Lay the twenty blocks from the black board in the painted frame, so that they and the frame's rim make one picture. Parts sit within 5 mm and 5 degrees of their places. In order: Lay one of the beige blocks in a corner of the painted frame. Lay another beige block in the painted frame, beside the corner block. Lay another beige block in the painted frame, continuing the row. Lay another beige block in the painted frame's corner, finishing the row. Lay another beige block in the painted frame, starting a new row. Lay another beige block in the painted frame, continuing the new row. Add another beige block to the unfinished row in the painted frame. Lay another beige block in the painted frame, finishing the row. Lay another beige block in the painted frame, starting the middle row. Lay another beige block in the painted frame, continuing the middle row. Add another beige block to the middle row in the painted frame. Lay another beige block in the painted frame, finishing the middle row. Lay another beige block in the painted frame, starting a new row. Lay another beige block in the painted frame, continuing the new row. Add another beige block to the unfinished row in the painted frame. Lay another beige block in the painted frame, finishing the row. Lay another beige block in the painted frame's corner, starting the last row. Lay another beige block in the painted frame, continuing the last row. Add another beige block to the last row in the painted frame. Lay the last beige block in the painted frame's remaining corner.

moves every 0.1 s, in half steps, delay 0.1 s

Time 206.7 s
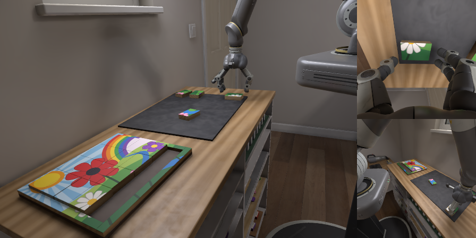C522 R564582556500600509412496547095t500440676i530559678m500558678r470625657e591436493

R501532498i500496500m500495500
R501520498t500502500i500495500m500495500
R500508500500500500500t500503500i500495500m500495500
Rt500503500i500495500m500495500
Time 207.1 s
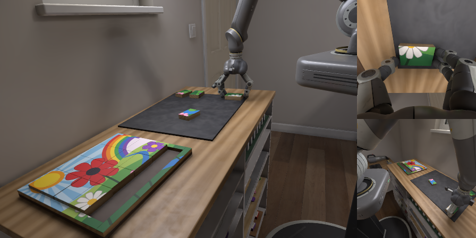C522 R565589556500600509412496547086t500442676i530553678m500552678r470625657e589440496

Rt500505500i500495500m500495500
Rt500505500i500495500m500495500
Rt500501500i500495500m500499500
Ri500500499
Rt500510499i500494499m500493499r500497503
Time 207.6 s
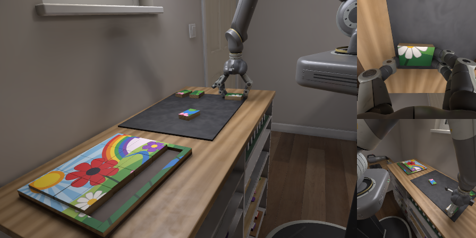C522 R565589556500600509412496547079t500445676i530548678m500548678r470625657e589440497

R501494498t500520498i500486498m500485498r500493506
R501484498t500527496i500481497m500480497r500493506
R498466499i500481497m500480497r500492506
R496450495t500527496i500479497m500478497r500492506
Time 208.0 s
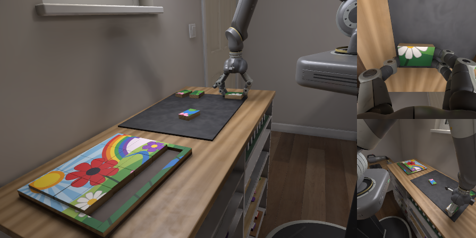C522 R565586555500600509412496547076t500448676i530547678m500547678r470618662e589439496

R488448479500504500500r500492506
R477456458500510500500r500492505
R458474426500518497500r500492505e469474437
R443490398498526499500r500493504e455480427
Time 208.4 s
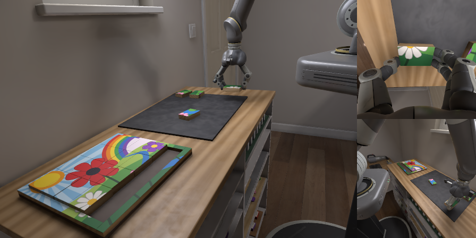C522 R561576549500600509415495552075t500448676i530546678m500547678r470608670e591432488

R435498382500528500500r500492504e454484421
R435500380500530500500
R434500377498530499500i500480497r500494503
R432500377498528499500r500494503
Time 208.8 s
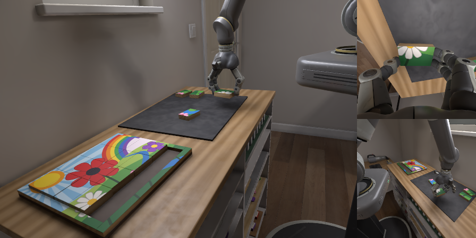C522 R548576526502600509427495568075t500448676i530546678m500547678r470600674e581428471

R432500377500530500500
R434500377500530500500
R434500377498528499500
R433502378498528499500
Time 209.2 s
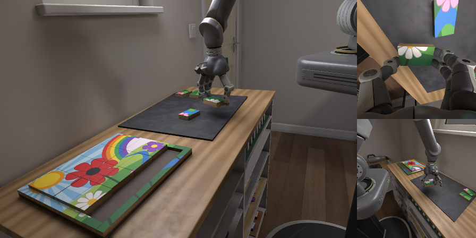C522 R532575495505600508446496584075t500448676i530546678m500547678r470595676e574427453

R430500379500530500500
R432500377499530502500
R433500378499530502500
R433500378500530500500
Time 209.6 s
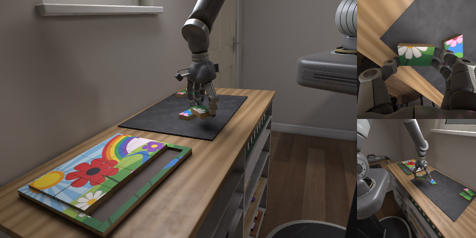C522 R516576468507600507467496594075t500448676i530546678m500547678r470595677e568430436

R433500378500530500500
R433500378499528502500
R433500378499528502500e484536431
R433500378499530502500e482542430
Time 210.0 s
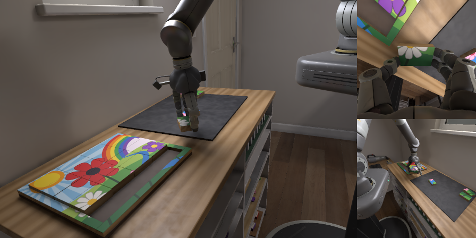C522 R501576440508600505489495599075t500448676i530546678m500547678r470595677e564436420

R434500377499530502500
R433500378499528502500
R432500380499528502500
R432500380499530502500
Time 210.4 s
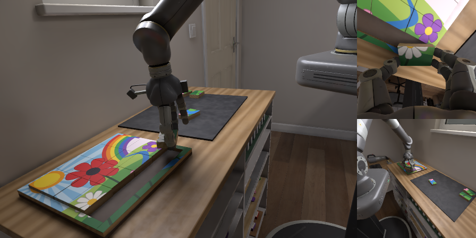C522 R486576413509600504513495599075t500448676i530546678m500547678r470595677e560447405

R433500378499530502500
R436502381499528502500
R441506392499526502500
R443510403499524502500
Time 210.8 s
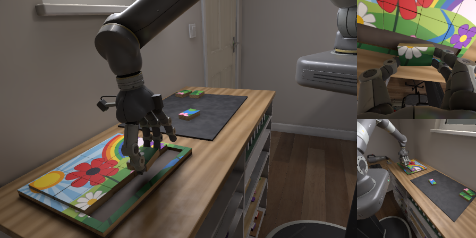C522 R474576389510600502532495594075t500448676i530546678m500547678r470595677e555462394

R449512415499522502500
R456514428499518502500
R470514450496512502500
R484512478496506502500
